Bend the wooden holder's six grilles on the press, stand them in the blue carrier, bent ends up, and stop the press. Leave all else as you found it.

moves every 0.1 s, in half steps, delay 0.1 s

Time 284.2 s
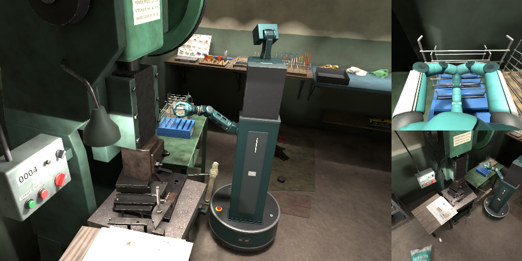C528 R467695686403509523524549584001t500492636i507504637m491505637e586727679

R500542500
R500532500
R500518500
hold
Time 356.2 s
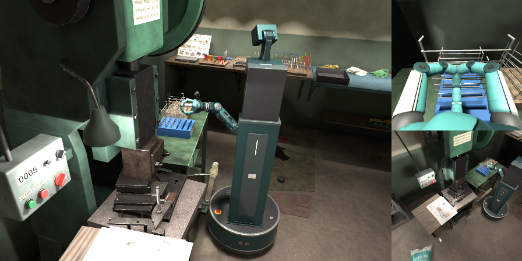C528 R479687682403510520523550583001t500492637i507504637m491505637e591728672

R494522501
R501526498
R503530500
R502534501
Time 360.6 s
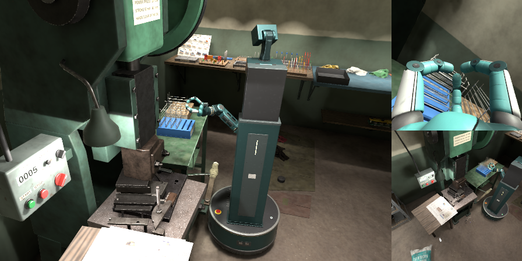C528 R489681683406466505513478597016t500484636i514508637m486508637e598729672

R488450513568494529500
R485452516568492529500
R486456519568492529500
R486458522568490529500
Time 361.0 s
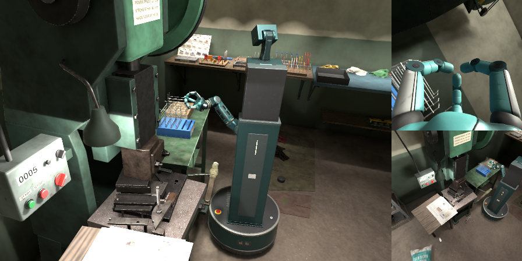C528 R487670684416451477518435574016t500484636i514508637m486508637e584726682

R485462524570488527500
R485466526570486527500
R487472528568484526500
R487478530568482523500
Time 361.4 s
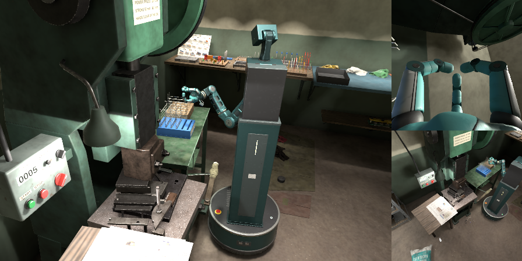C528 R485662688428454449528413540016t500484636i514508637m486508637e569716697

R489484534569480521500
R489488534567480520500
R491490536564478518500
R492490537560478517500
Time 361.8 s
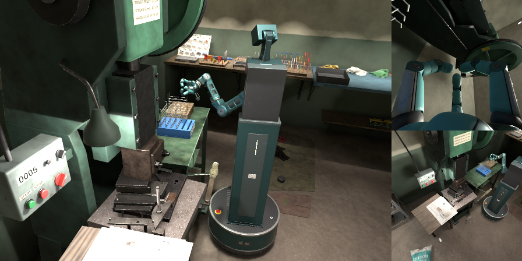C528 R482659695446481418543410493016t500484636i514508637m486508637e556701711

R494492528548482513500
R497496518532488507500
R500498507516494502500
R500498503504498501500
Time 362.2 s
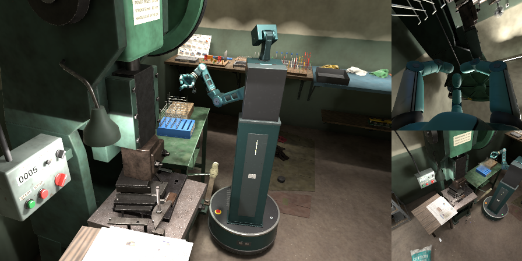C528 R481658701459507409553421469016t500484636i514508637m486508637e549687718

hold
R500500500
hold
hold
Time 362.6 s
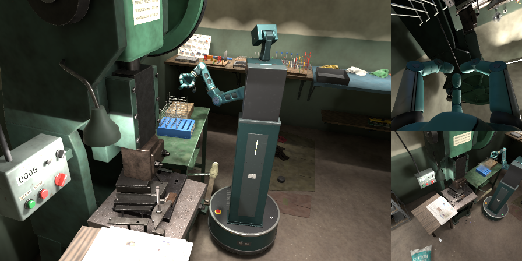C528 R481658702459509409554422468016t500484636i514508637m486508637e549686718

B505500500
B516500498
B531500497
B544500495
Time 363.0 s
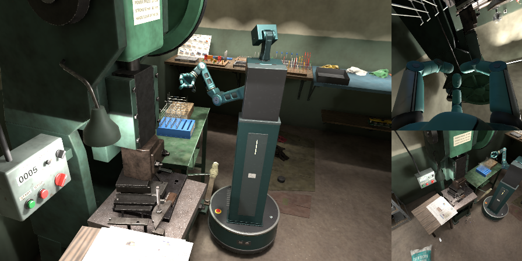C528 R482658703459509409554422468016t500484636i514508637m486508637e549687721

B553500493
B557500492
B555500493
B549500494
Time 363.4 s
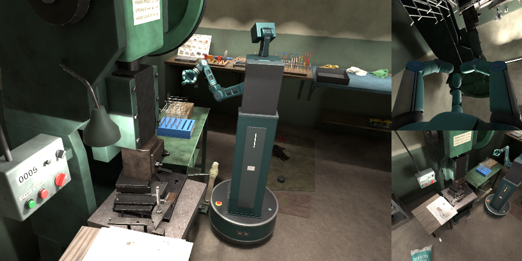C528 R486658728458509410553422467016t500484636i514508637m486508637e553687743

B539500495
B526500497
hold
hold
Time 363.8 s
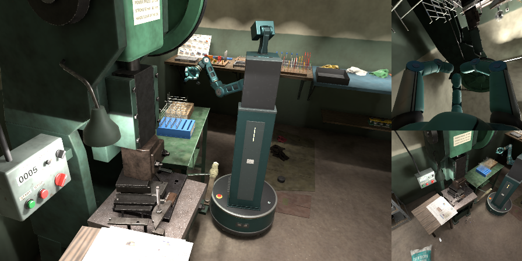C528 R489658748456509410553422467016t500484636i514508637m486508637e557687761

hold
hold
hold
hold
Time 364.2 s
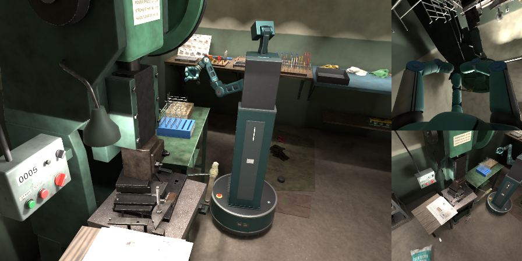C528 R489658746456509410553422466016t500484636i514508637m486508637e557687761

hold
hold
hold
R499502502
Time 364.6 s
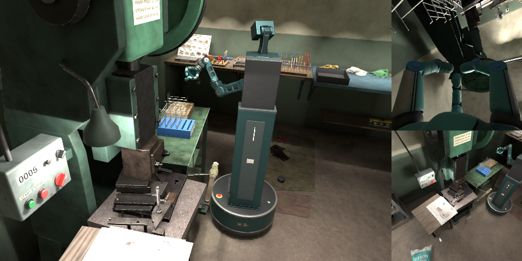C528 R489658747456509410553422466016t500484636i514508637m486508637e557687762

R495510504506496502500
R488522506511492506500
R477540510520486510500
R468560516530480513500
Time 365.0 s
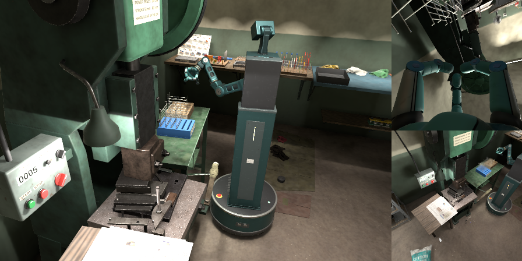C528 R488660748459512410555424465016t500484636i514508637m486508637e556686761

R464572518538474516500
R463578520541474516500
R463576520541474516500
R467570518538476513500
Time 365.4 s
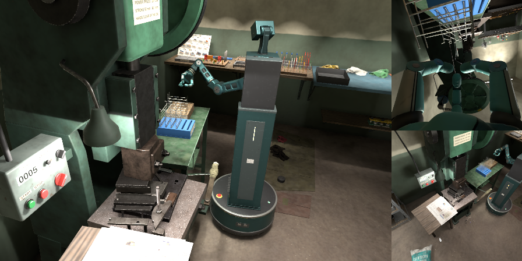C528 R481676752473532409570441459016t500484636i514508637m486508637e552681760

R478552513529482512500
R487532508520490507500
R495516504510496503500
hold
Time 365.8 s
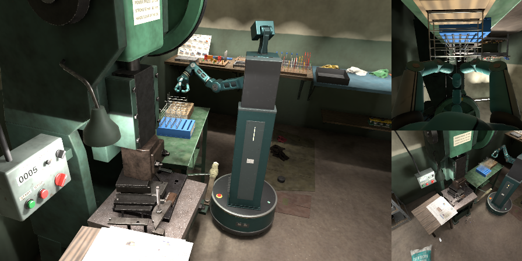C528 R476688755483549414580456459016t500484636i514508637m486508637e548676759

hold
R500500500
hold
hold
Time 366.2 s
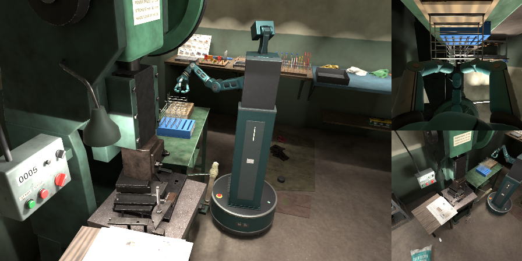C528 R475689755483550415580457458016t500484636i514508637m486508637e548676759

R500500497
R500506487
R496514475
R493522460
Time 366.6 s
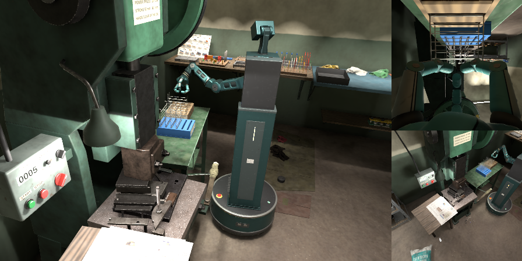C528 R475689754483550415580457458016t500484636i514508637m486508637e548677758

R491526451
R494524455
R494518468
R496512479
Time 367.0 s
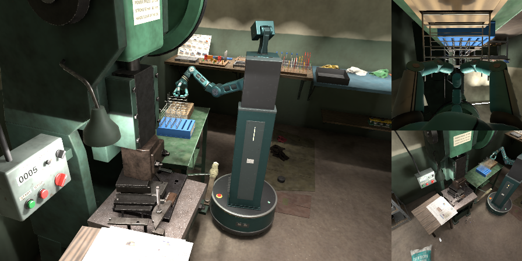C528 R474694745483550415580456458016t500484636i514508637m486508637e548684753

R498508489
R499502494
hold
hold
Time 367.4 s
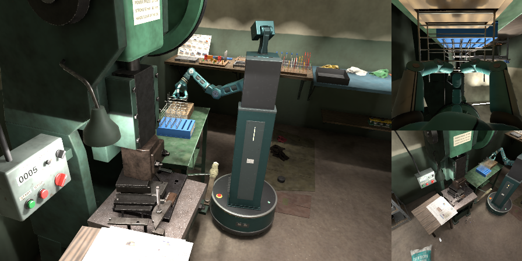C528 R473696742483550415580457458016t500484636i514508637m486508637e548686751

hold
hold
hold
hold
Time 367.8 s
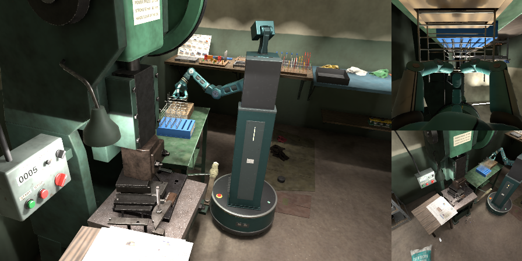C528 R473696742483550415580457458016t500484636i514508637m486508637e548686751

hold
hold
hold
Rt500503500i497498500m503498500
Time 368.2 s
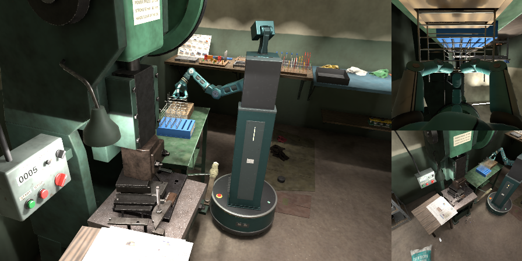C528 R473696742483550415580457458016t500484636i514508637m486508637e548686751

Rt500505500i496497500m504497500
Ri496497500m504497500
Rt500505500i495497500m505497500
Rt500504500i495497500m505497500
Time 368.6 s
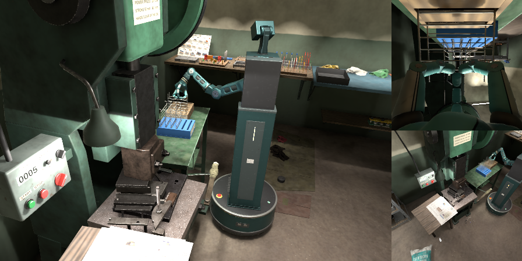C528 R473696742483550415580457458008t500488636i511506637m490506637e548686751

Rt500505500i495497500m500500499
Rt500505500i496497500
Rt500501498i497498497m505497496
R500500500t500503497i494497495m508495496
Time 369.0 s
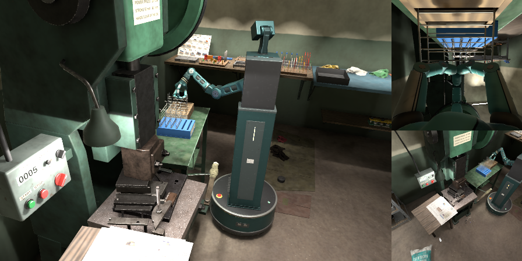C528 R473696742483550415580457458001t500493637i507504638m491505637e548686751

R500490500
R500478503
R501458506
R504444511
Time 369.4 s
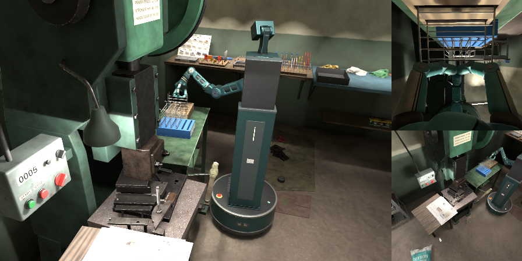C528 R473694742483550415580456458000t500492637i507504637m491505637e547685751

R507434520
R515432534497504500500
R532436554493512502500t500504497m508495495
R555444571486520505500t500505497i493496495m509495495
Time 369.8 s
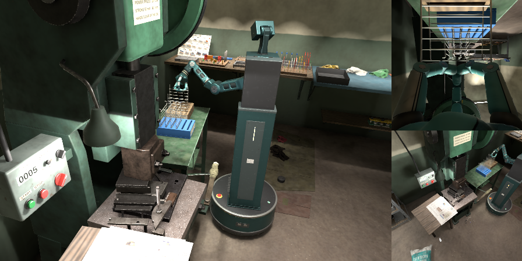C528 R474681746482550415579456458000t500492637i507504637m492505637e546678755

R579456584482530507500t500505496i493496494m509495494
R597466590481536506500i492495493m510494493
R606472592482540507500t500506495
R610476590487540508500t500507495i491495492m511494492
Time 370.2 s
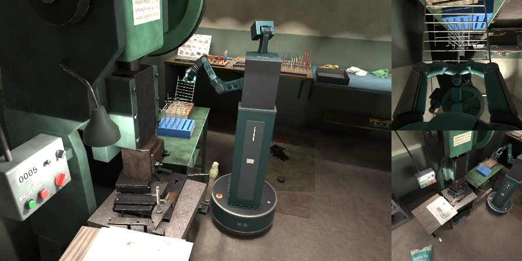C528 R490670764462539416571454446000t500492637i507504638m492505637e558683766

R615482586491542506500
R616486582493542502500
R614490578497542500500
R606492569500540500500
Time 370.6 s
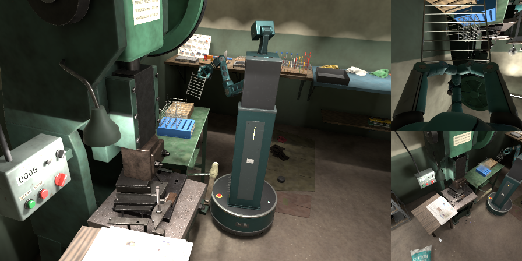C528 R514666783435531431553453429000t500493637i507504638m492505637e579691774

R579494549500530500500
R547498530500520500500
R520500513
R505500504
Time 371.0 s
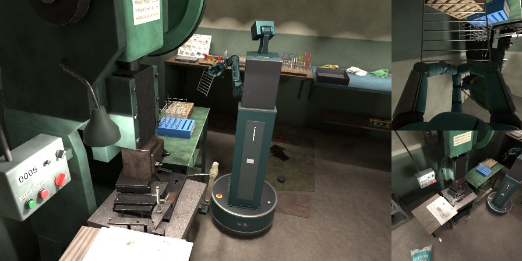C528 R531664795420531448534453419000t500493637i507504638m492505637e592695777

hold
hold
hold
hold
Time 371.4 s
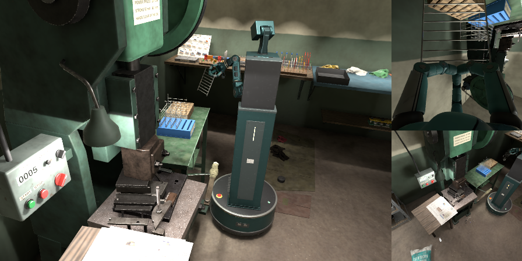C528 R532664795420531449534453419000t500493637i507504638m492505637e593695777

hold
hold
B498500500
B494500500
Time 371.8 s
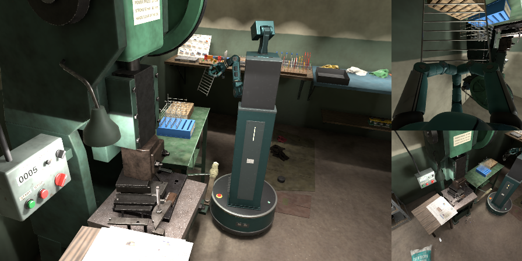C528 R532664795420531449534453419000t500493637i507504638m492505637e593695777

B489500501
B483500501
B477500502
B472500503
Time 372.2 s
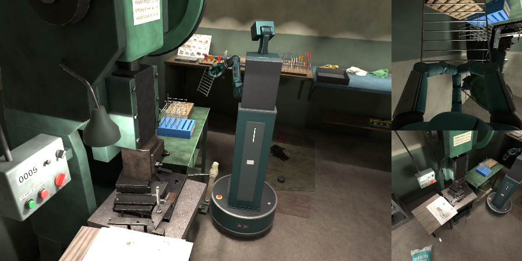C528 R531665791420531449534453419000t500493637i507504638m492505637e592694773

B466500503
B461500503
B457500504
B453500504
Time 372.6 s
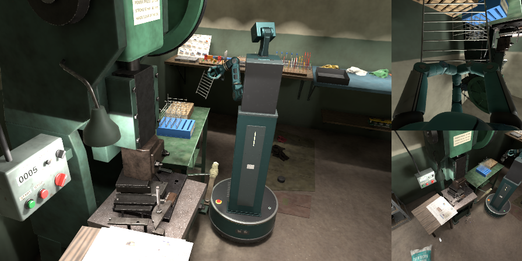C528 R528665777420531448534453419000t500493637i507504638m492505637e589694759

B448500504
B444500503
B440500504
B437500504
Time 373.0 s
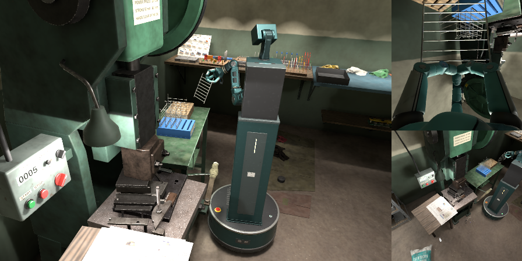C528 R524665754421531447535453419000t500493637i507504638m492505637e585694736

B434499504
B432499504
B430500503
B429500502
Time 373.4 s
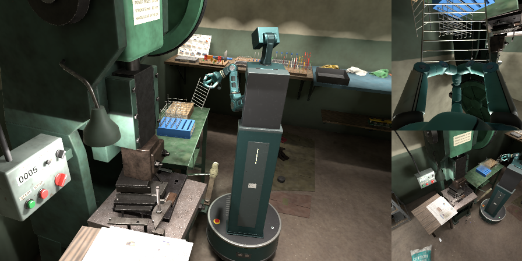C528 R519664728422531446536453420000t500493637i507504638m492505637e580695708

B427500504
B426499505
B426499505
B427500503
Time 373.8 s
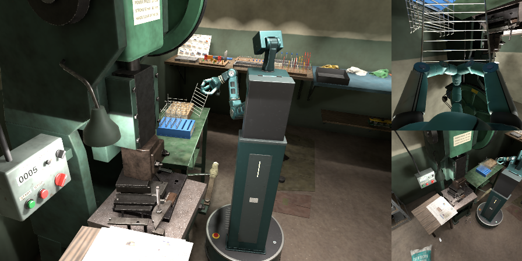C528 R514664692422531445537453420000t500493637i507504638m492505637e576695676

B427500502
B428500504
B429499505
B432499504
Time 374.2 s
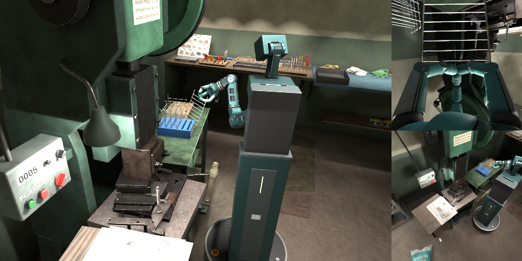C528 R510664659423531445538453421000t500493637i507504638m492505637e571695644

B434500503
B437500502
B440500504
B443500504
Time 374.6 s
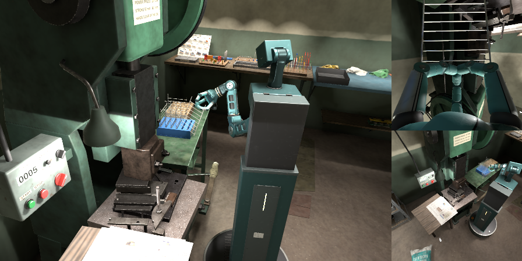C528 R506664629424531444539453421000t500493637i507504638m492505637e567695615

B447500503
B452500503
B456500503
B460500503
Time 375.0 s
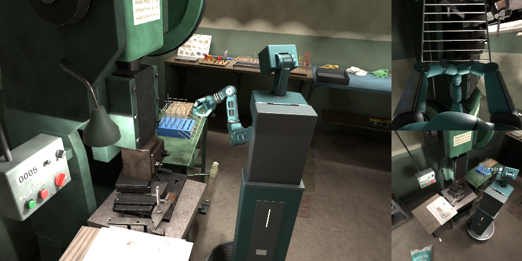C528 R503664604424531443540453421000t500493637i507504638m492505637e565695591

B466500502
B471500502
B476500501
B482500501
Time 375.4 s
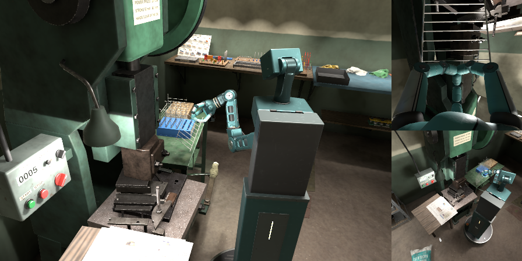C528 R501664588424531442540453422000t500493637i507504638m492505637e563695576

B488500501
B493500500
hold
hold
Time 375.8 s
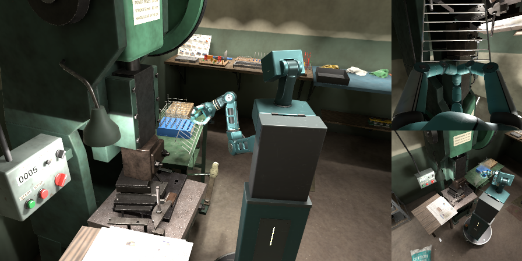C528 R500664582425531442540453422000t500493637i507504638m492505637e562695570

hold
hold
hold
hold
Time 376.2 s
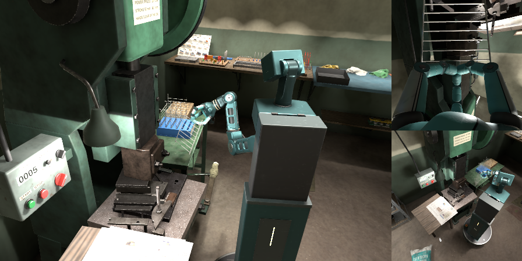C528 R500665583425531442540453422000t500493637i507504638m492505637e562695570

hold
R488510513500502500500
R471522528500506500500
R447538548500512500500
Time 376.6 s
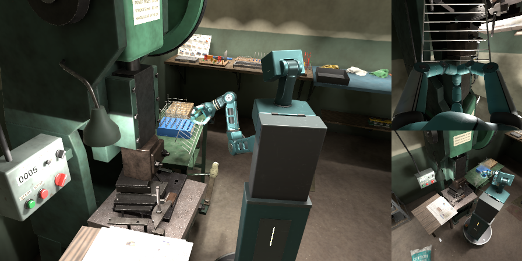C528 R499665584424531443540453421000t500493637i507504638m492505637e562695570

R428554563501518498500
R416566572502522497500
R413574577504524495500
R415576574504526495500
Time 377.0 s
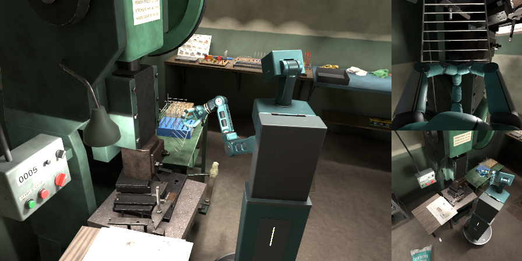C528 R485676597419532452530453417000t500493637i507504638m492505637e557695567

R421576569504526495500
R447572555505522494500
R474564541504516491500
R512548531504510488500
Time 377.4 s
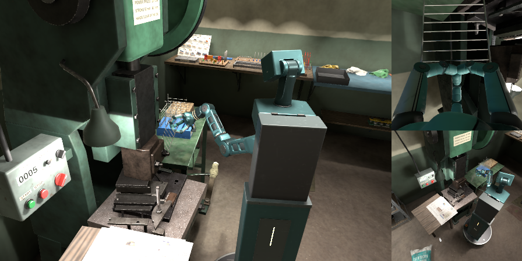C528 R470691610414536464516453413000t500493637i507504638m492505637e551694565

R542532524508506483500
R557526520511502476500t500506496i492495493m510494493
R558526519511500468500t500505496i493496494m509495494
R557532520512500464500i492495494m510494494
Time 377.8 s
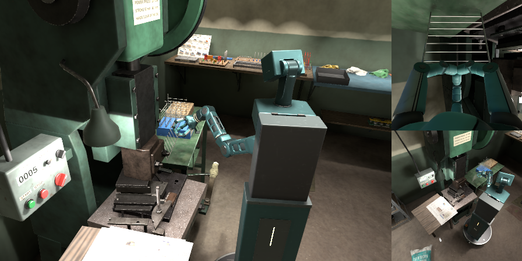C528 R476702617418550472505457410000t500493637i507504637m492505637e552694566

R553536519513500462500t500506495i491495492m511494493
R550540517514500461500t500505496i493496494m509495494
R545544516514500461500i492495493m510494493
R539550514514500461500t500503497i495497495m507496495
